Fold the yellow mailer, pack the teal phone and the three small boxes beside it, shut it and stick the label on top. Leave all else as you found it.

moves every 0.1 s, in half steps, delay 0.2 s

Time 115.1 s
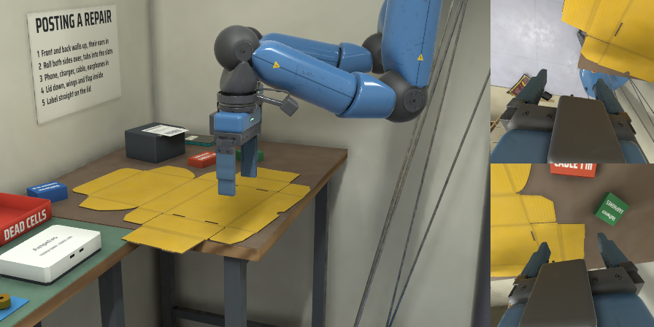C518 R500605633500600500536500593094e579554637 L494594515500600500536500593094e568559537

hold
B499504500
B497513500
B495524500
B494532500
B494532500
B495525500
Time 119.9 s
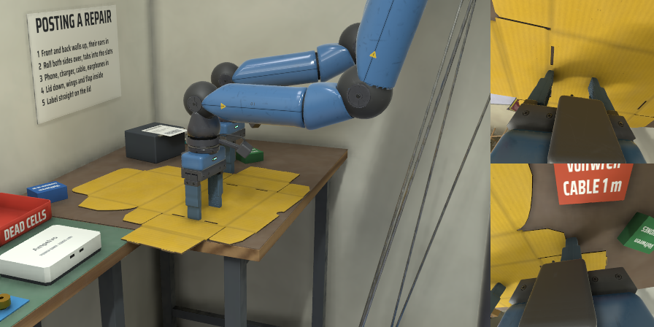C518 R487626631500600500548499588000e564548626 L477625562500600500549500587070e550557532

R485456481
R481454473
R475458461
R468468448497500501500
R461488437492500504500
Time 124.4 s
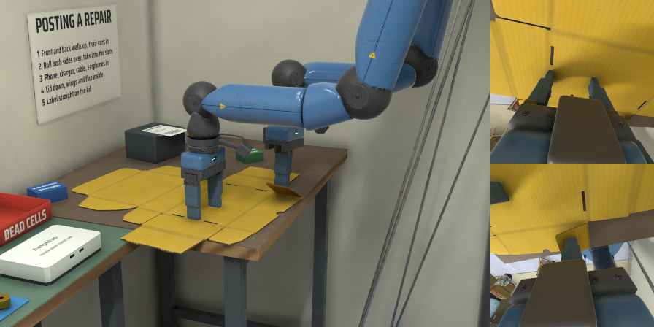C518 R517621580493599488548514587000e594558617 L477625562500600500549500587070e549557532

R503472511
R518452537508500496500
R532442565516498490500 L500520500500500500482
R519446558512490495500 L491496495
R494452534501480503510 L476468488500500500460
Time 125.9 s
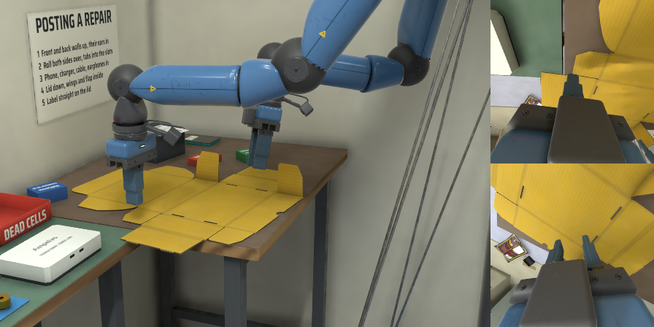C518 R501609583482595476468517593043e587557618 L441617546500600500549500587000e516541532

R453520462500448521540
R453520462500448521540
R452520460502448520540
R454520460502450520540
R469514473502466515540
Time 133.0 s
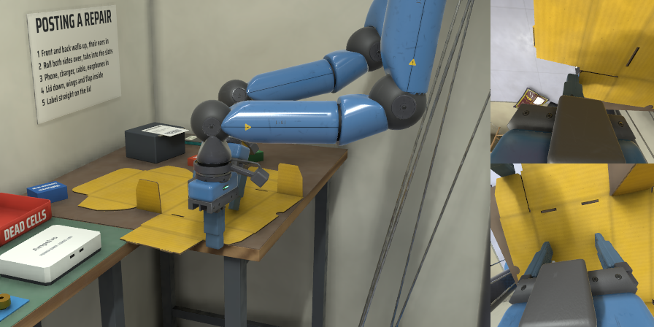C518 R481624568480591464413500549085e566548611 L484626523500600500549500587000e563559523

L503466511
L507458517
L511454526
L517458539
L524466550
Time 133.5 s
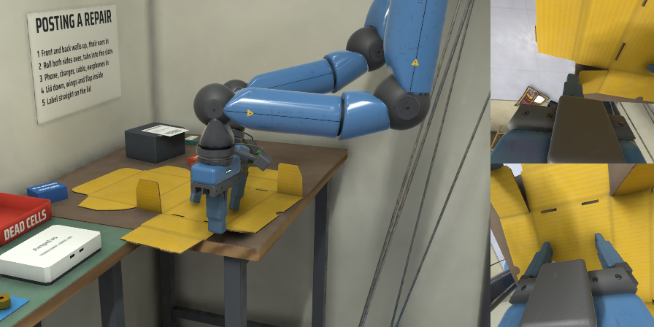C518 R481624568480591464413500549085e566548611 L486615526500600499549501587000e565559523

L530488560506500495500
L531506560510500495500
L531518560513500492500
L531528556515500492500
L524540545513500493500
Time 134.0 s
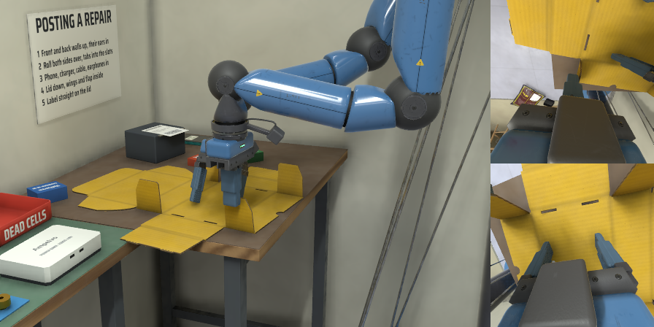C518 R481624568480591464413500549085e566548611 L494613542503600505549494587000e570560523

L518548535510500495500
L510544522
L503532511
L496500499
L488466484498500499500
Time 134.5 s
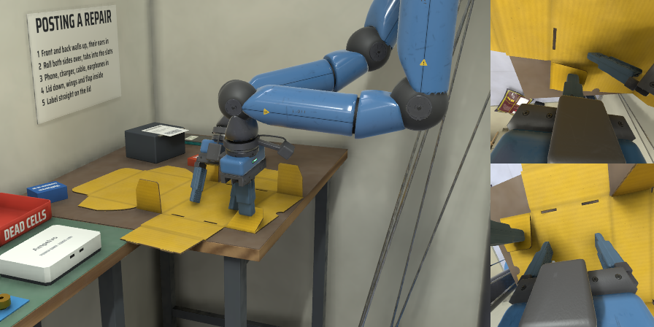C518 R481624568480591464413500549085e566548611 L499623550506599512549486586000e572560523

L472446456491500503500
L465446430484500510500
L490474417484500510500
L525508420487500507500
L545522443
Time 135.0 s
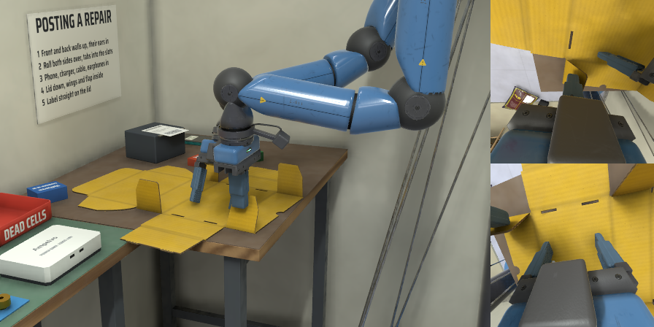C518 R481624568480591464413500549085e566548611 L494612539502600505549495587000e573560523

L551524470
L535518501498500499500
L519514521
L505508518
hold
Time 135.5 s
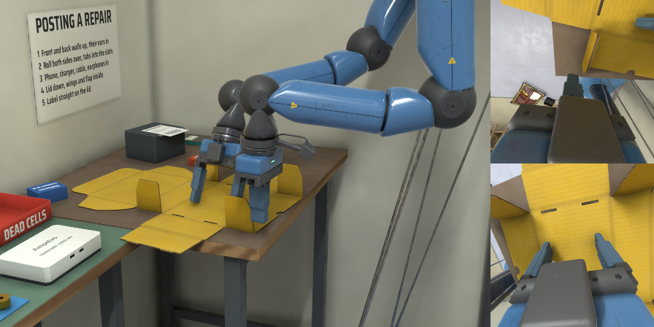C518 R481624568480591464413500549085e566548611 L505617531500600500549500587000e584558521

hold
hold
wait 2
L496502501
hold
hold
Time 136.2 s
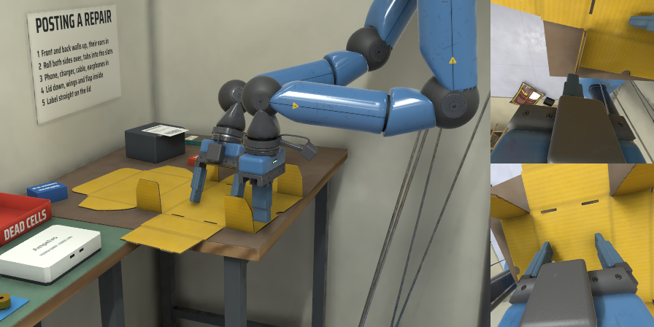C518 R481624568480591464413500549085e566548611 L505618532500600500549500587000e584559521

L498502499
hold
L496500501
R499520496 L486494506
R499522496 L475486513
R499524496 L469478518
L460470521
L450468526499500497500
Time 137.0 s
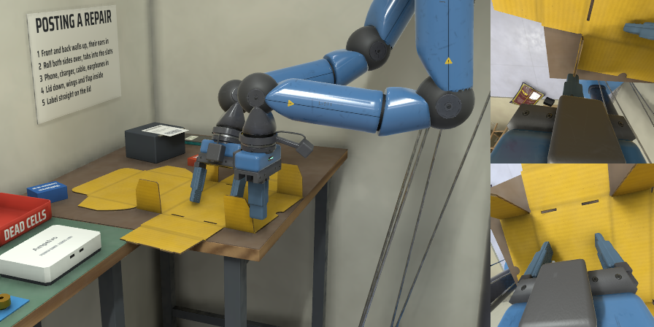C518 R481624568479591464413500549084e565547611 L502614534500600500549500587000e580559521

L442474530497500495500
L439486533498500493500
L439498535495500490500
L439514533493500487500
R505518497 L447526529495502488500
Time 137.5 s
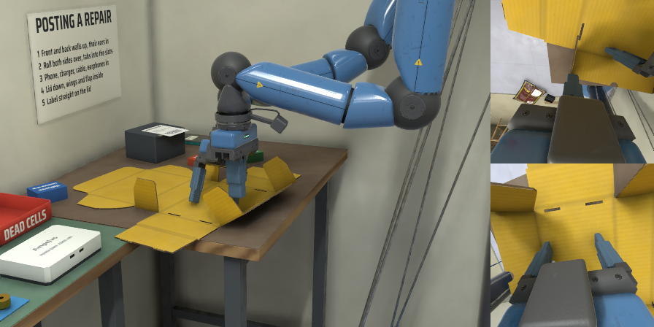C518 R481624567479591463413500549084e565547610 L491607541505600497549500587000e561559525

R505484497 L470528516497500491500
R505442497
R502406494500500500500 L508516494
R509402492499500497500
R517432486497500495500
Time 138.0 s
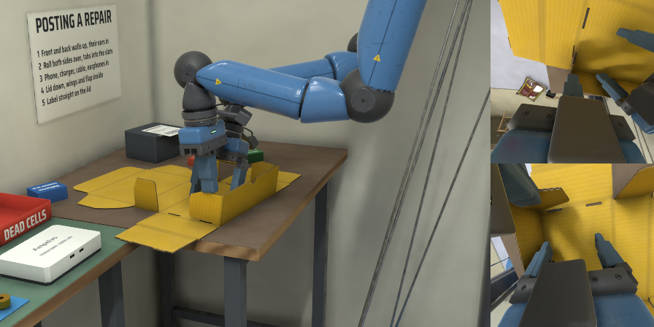C518 R481612567480591464413500549085e569550611 L481608547511599493549500587000e551558528

R523468480497500491500
R527500475495500488500
R523522474495500490500
R511552478498500493500
R497572482
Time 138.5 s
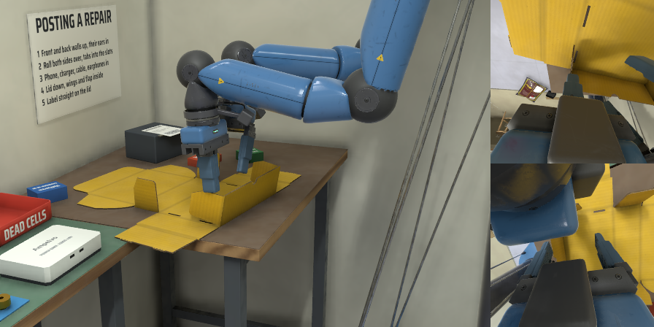C518 R487604562486591461413508549085e571550611 L481608546510599493549501587000e551558528

R487570489
R481556494
R482548498
R486532498 L503512497501500498500
R489524496 L501504496505500504500
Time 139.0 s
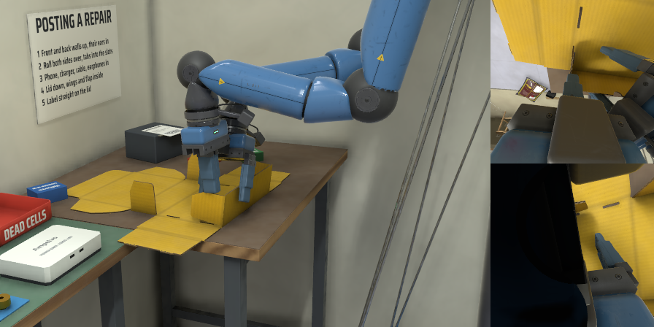C518 R486620559489591460413510548086e564546608 L482609546510599493549501587000e552558528

R492522498 L499492497507504511500
R501524498 L491476501507518511500
L482464505505534504511
L472472510502548501500
L464484516502556501540
